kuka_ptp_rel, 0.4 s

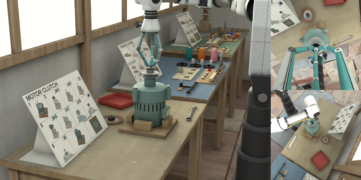R joints 93 53 -90 104 -88 92 18, 480 -195 303, -1 0 -100, -83 -56 1, 13, tips 0 -12 199, 10 7 199, -11 7 199. Torso joints 406. Base. Camera 59 1417 696, 28 -91 -29, -96 -29 1

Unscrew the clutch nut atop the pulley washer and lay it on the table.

PTP_REL {A1 -1.20, A2 0.06, A3 1.64, A4 -0.02, A5 -0.53, A6 0.60, A7 -46.85}
GRIP(0.3)
